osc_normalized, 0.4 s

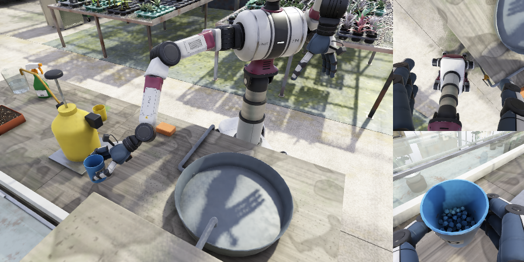R 446 -885 126, 16 -89 -42, -98 -18 0, 54, tips 0 -40 145, 23 30 146, 0 32 147, -23 33 147. L 458 -41 404, 0 0 -100, 0 -100 0, 126, tips 0 76 145, 23 -74 147, 0 -74 147, -23 -74 147. Camera 1152 -697 811, -75 22 -63, 28 96 0

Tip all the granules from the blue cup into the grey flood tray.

[0.044, 0.100, 0.115, 0.000, 0.000, 0.000, 0.38, 0.000, 0.000, 0.000, 0.000, 0.000, 0.000, 0.000, 0.000, 0.000, 0.000, 0.000, 0.000, 0.000, 0.000, 0.000, 0.000, 0.000, 0.000, -1.00, 0.000, 0.000, 0.000, 0.000, 0.000, 0.000, 0.000, 0.000, 0.000, 0.000, 0.000, 0.000]
